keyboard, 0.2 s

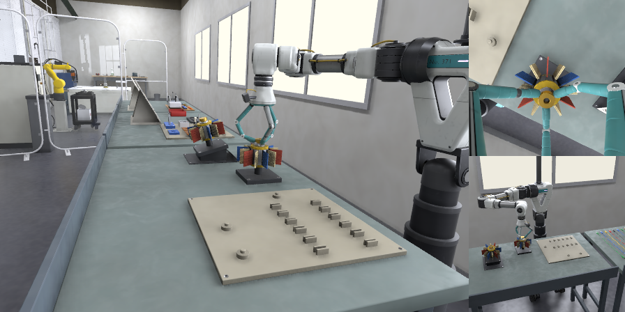R 90 240 1014, 0 100 0, -31 0 95, 27, tips 0 -20 167, 17 11 166, -18 9 167. Base. Camera 1179, 1 25 97, 100 -4 0

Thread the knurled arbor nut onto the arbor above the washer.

> r1 q24 z4 thumb 0 -5 0 index 3 2 0 middle -2 2 0
